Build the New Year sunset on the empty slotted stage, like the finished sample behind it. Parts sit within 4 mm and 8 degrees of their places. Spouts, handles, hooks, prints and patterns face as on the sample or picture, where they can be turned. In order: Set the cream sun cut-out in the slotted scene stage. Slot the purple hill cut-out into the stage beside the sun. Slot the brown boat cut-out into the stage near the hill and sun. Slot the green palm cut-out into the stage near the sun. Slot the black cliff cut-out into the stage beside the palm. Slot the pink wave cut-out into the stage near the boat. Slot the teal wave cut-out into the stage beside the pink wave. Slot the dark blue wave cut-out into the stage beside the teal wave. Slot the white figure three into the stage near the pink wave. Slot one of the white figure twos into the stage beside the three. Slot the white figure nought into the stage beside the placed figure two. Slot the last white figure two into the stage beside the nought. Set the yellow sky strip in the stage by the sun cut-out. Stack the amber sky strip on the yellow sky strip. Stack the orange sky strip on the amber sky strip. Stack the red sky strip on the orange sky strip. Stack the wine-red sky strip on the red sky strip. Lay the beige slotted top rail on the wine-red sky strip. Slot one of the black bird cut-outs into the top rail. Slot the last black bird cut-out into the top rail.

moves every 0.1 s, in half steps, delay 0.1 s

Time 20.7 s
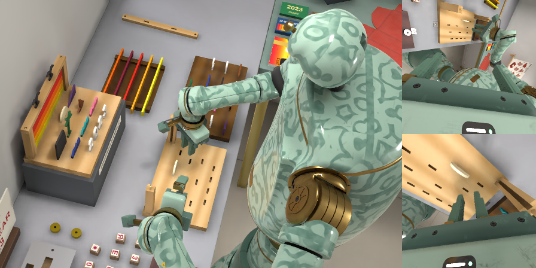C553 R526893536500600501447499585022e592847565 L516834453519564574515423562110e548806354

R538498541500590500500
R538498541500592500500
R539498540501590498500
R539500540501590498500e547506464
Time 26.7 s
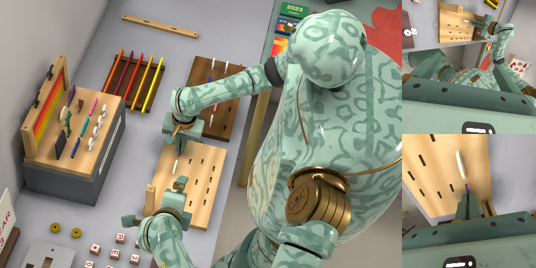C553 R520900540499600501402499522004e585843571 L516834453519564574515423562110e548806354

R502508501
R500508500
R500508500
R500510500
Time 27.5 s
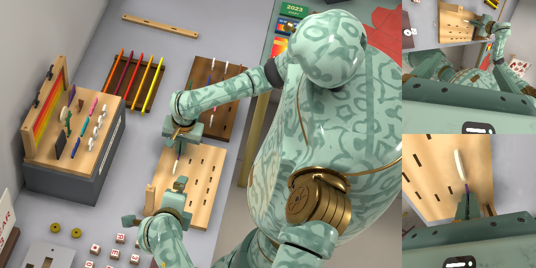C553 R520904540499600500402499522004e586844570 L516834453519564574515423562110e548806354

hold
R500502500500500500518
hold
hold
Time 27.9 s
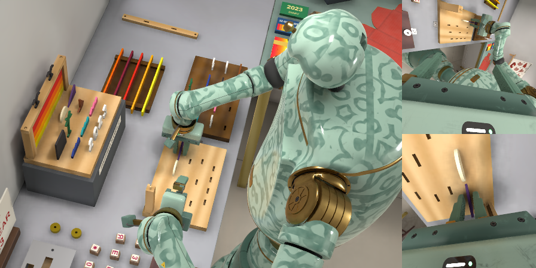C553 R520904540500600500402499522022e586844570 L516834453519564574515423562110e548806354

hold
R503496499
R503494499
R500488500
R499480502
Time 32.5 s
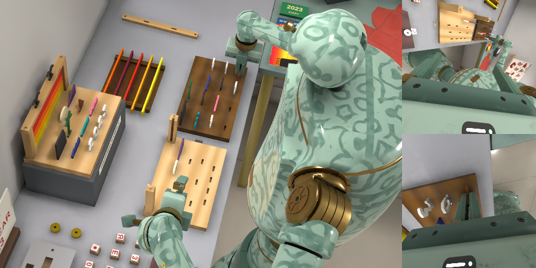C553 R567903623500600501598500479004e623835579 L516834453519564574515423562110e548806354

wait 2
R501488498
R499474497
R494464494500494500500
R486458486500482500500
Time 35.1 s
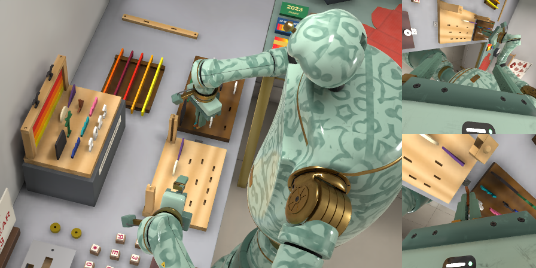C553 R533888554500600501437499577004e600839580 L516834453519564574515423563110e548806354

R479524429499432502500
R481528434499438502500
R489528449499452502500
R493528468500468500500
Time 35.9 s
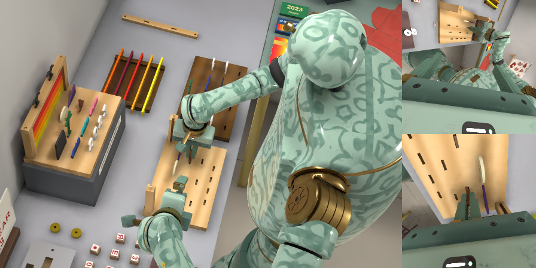C553 R527899534500600501402500522004e589844571 L516834453519564574515423562110e548806354

hold
hold
hold
R500502500
R500506500
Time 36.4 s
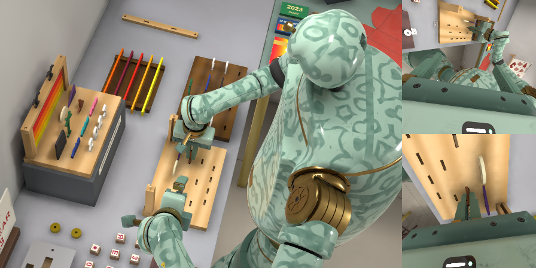C553 R528900534500600501402500522004e589844571 L516834453519564574515423562110e548806354

R500508500
R500508500
R500508500
R500510500
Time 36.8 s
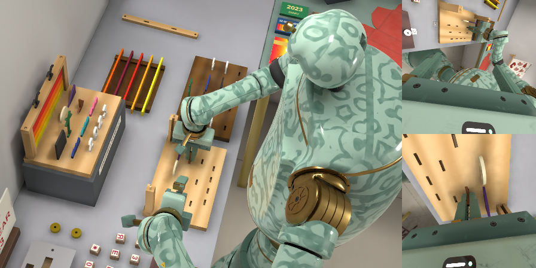C553 R528902534500600501402500522004e589844571 L516834453519564574515423562110e548806354

R500510500
R500508500
R500506500
hold
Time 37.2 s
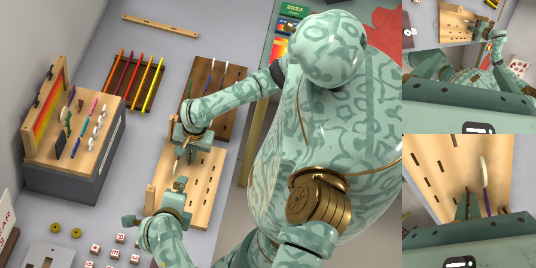C553 R528904534500600501402500522004e589844570 L516834453519564574515423562110e548806354

hold
R500502500500500500517
hold
hold
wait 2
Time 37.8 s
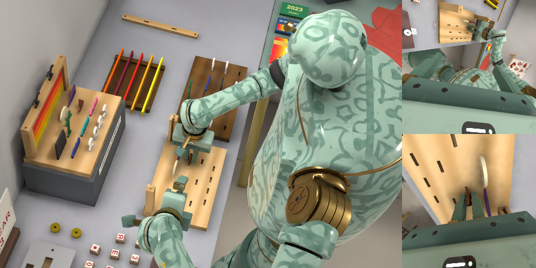C553 R527904534500600501402500522022e589844570 L516834453519564574515423562110e548806354

hold
R502496501
R502494501
R500488500
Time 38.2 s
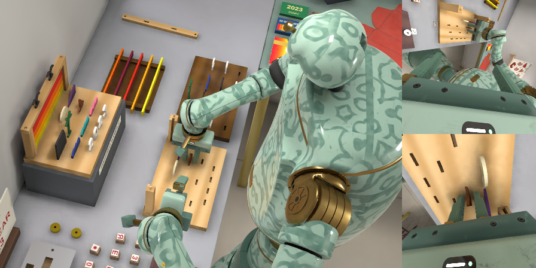C553 R528904534500600501402500522021e589844570 L516834453519564574515423562110e548806354

R500480500
R500468500e502500501
R500456500e499498502
R503450510e498494510
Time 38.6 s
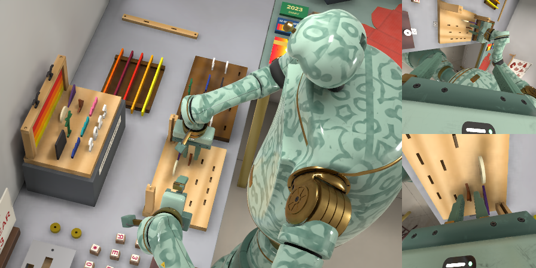C553 R528898534500600501402500522021e589844571 L516834453519564574515423562110e548806354

R506452525
R510462550
R513470581
R512476602
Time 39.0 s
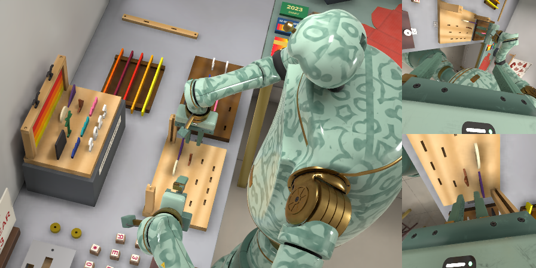C553 R529889542500600501402500522021e590841576 L516834453519564574515423562110e548806354

R507478611e531456560
R502482611e528456551
R499482610e524456547
R494482611e515458541
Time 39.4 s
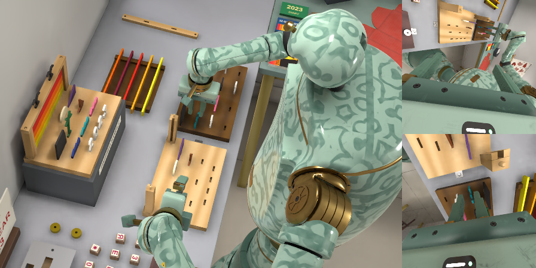C553 R530884566500600501402500522021e597832590 L516834453519564574515423562110e548806354

R490486609e509466533
R487492602e501476522
R485502582
R489516555
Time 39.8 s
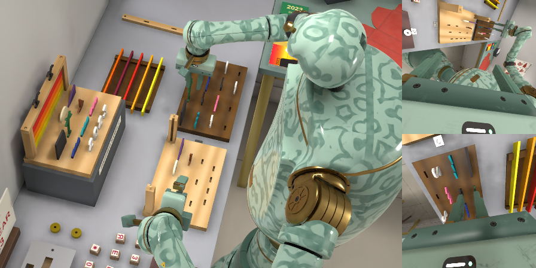C553 R527882589500600500402500522021e599824597 L516834453519564574515423562110e548806354

R494530528
R497540508
R500542500
R501538498
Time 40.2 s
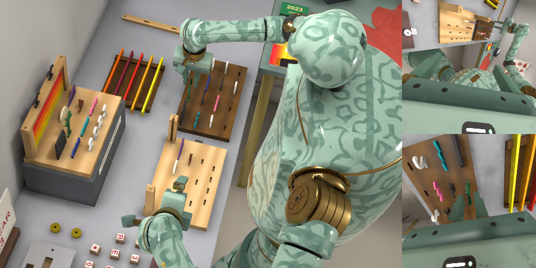C553 R526889594500600500402500522021e598826596 L516834453519564574515423562110e548806354

R501534498
R500524500
hold
hold
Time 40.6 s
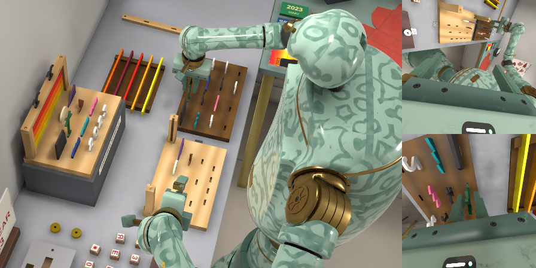C553 R526895594500600501402500522021e597829593 L516834453519564574515423562110e548806354

hold
hold
R500500500500500500478
hold
hold
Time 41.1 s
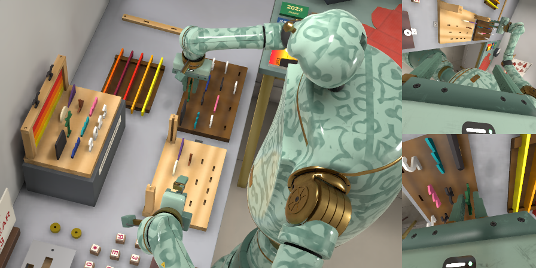C553 R526895594500600501402500522004e597829593 L516834453519564574515423562110e548806354

hold
hold
hold
R501486498
R501472496e504494506
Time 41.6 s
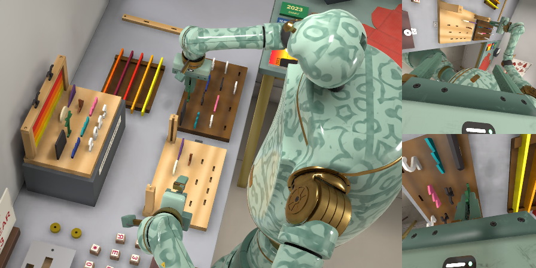C553 R526895594500600501402500522005e597829593 L516834453519564574515423562110e548806354

R508460490
R514452478
R524446451
R531444426
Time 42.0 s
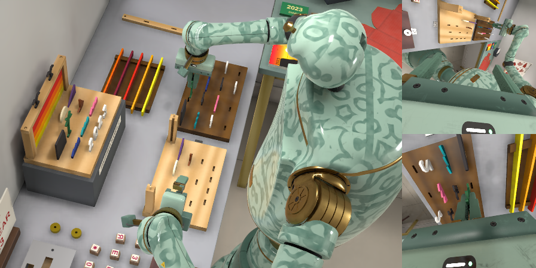C553 R528886590500600501402499522005e599826596 L516834453519564574515423562110e548806354

R528452406e508490507
R521464395e491506495
R512474391e473518486
R504482389e459530477
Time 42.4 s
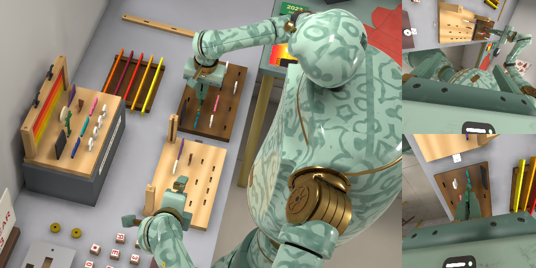C553 R533876570500600501402499522005e601823597 L516834453519564574515423562110e548806354

R496488388e449538465
R489494388e442542456
R482502389e437544445
R478510390e436544435
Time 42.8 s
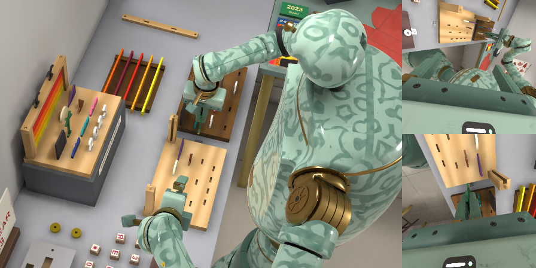C553 R532874545500600501402500522005e590831590 L516834453519564574515423563110e548806354

R473518392e440542425
R470524395e449538418
R469536404e462536416
R470546417e477530422
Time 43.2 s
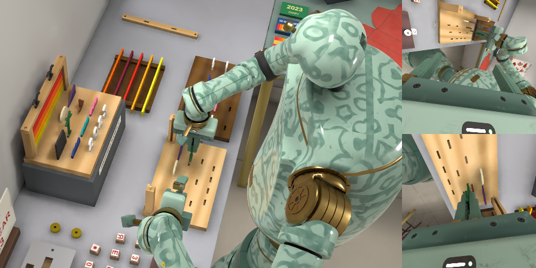C553 R526879522500600501402500522005e577840574 L516834453519564574515423563110e548806354

R480546444
R487542470
R495532490
R501522498
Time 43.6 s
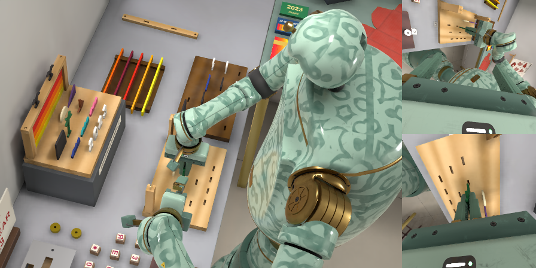C553 R522889511500600501402500522005e573845561 L516834453519564574515423562110e548806354

R501512503
R501506503
hold
hold
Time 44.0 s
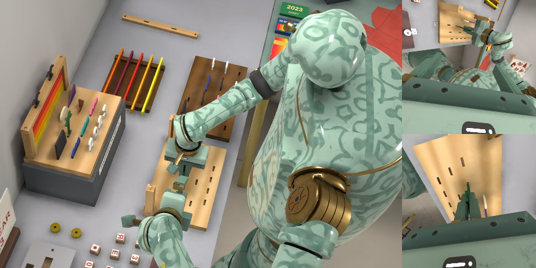C553 R522891511500600501402500522005e574845560 L516834453519564574515423562110e548806354

R500500500
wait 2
R500502500
R500506500
R502508501
R502508501
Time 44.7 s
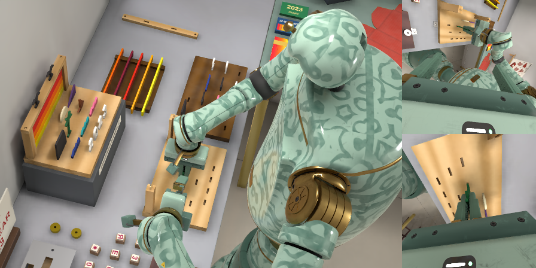C553 R522892511500600501402500522005e574845560 L516834453519564574515423562110e548806354

R502508501
R500510500
R500510500
R500508500
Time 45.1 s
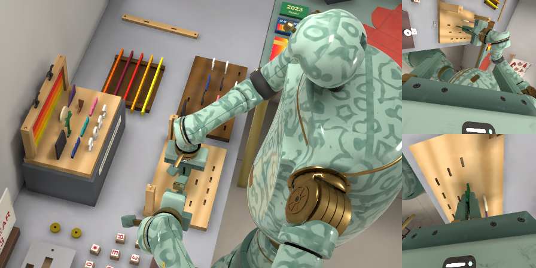C553 R522894512500600501402500522005e575845560 L516834453519564574515423562110e548806354

R500506500
hold
hold
R502502501498500499517
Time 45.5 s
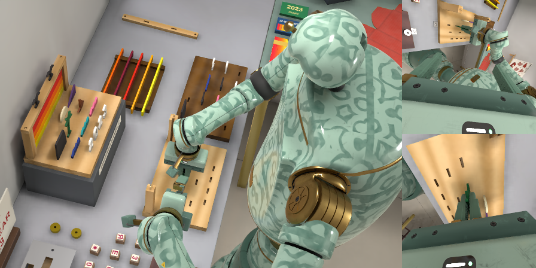C553 R522896511500600501402500522005e575845560 L516834453519564574515423562110e548806354

hold
hold
hold
R500496500
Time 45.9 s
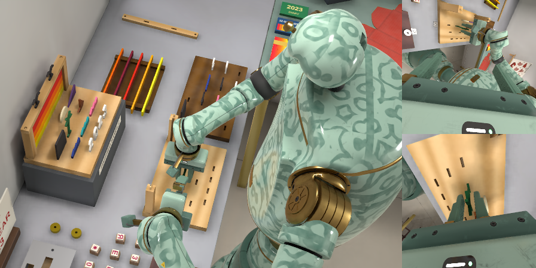C553 R523896512500600500402500522022e575845560 L516834453519564574515423562110e548806354

R500494500
R500488500
R500480500
R500466500
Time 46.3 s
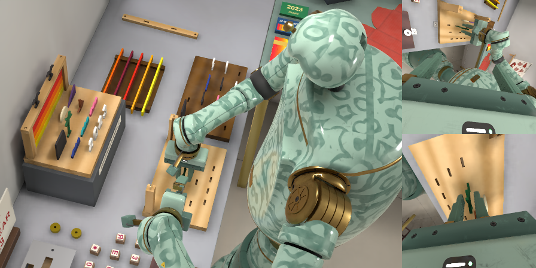C553 R523894512500600500402500522022e575845560 L516834453519564574515423562110e548806354

R500452500
R504448508e494496506
R511452523e501494520
R520462550e516488544
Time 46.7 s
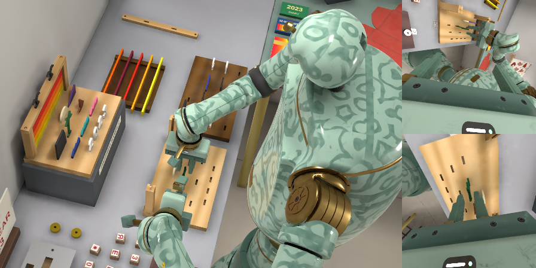C553 R523884513500600500402500522022e573844561 L516834453519564574515423562110e548806354

R526474582502500501500e534480570
R527486603e547472581
R521494612e555468577
R512498615e554466568
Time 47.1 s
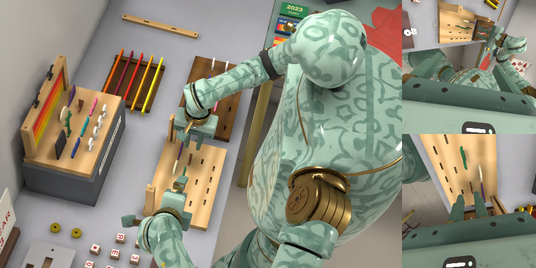C553 R528879531499600500402499522022e580840575 L516834453519564574515423562110e548806354

R502504613e547466557
R493508612e538466548
R483512611e528472535
R475520606e515482523
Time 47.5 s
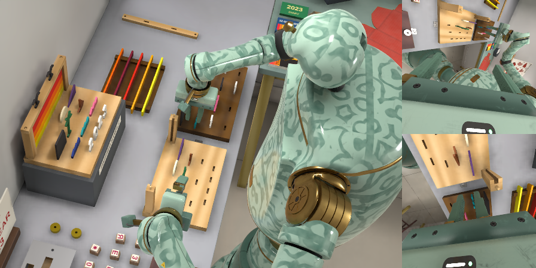C553 R527880556500600500402500522022e590833588 L516834453519564574515423562110e548806354

R471530592e503492510
R476536566e497502497
R486540533
R495544509
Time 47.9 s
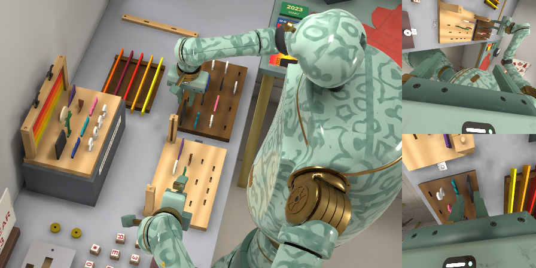C553 R522887574500600500402500522022e592830591 L516834453519564574515423563110e548806354

R500546500
R501542498
R501534498
R499524497
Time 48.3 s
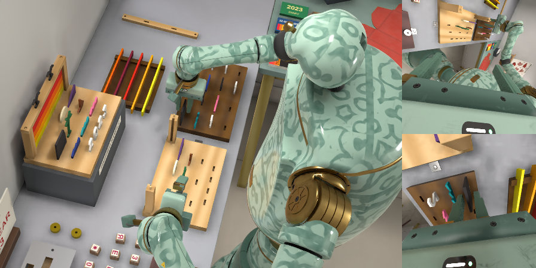C553 R521896574500600500402500522022e592833587 L516834453519564574515423562110e548806354

hold
R500500500
hold
hold
R500500500500500500478
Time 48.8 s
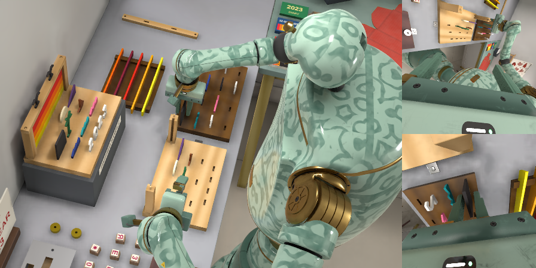C553 R521898574500600501402500522022e592834586 L516834453519564574515423562110e548806354

hold
hold
hold
hold
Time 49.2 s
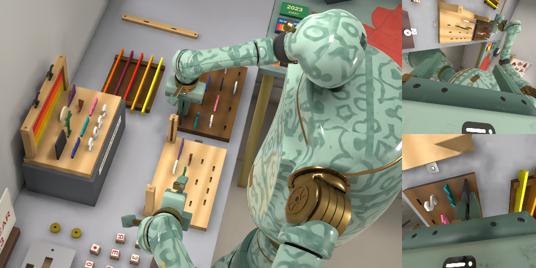C553 R521898574500600501402500522004e592834586 L516834453519564574515423562110e548806354

hold
R500486500
R498474499
R487468495
R471468485
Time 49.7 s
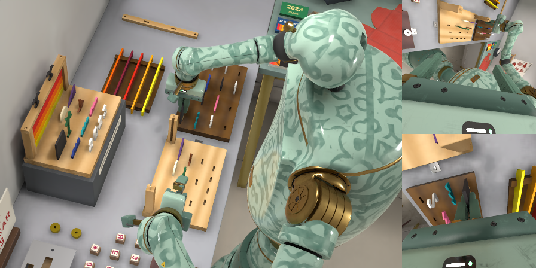C553 R521895574500600501402500522004e592834587 L516834453519564574515423562110e548806354

R446474468e447512475
R425482448e425518456
R420486428e417518447
R429490415e423514442
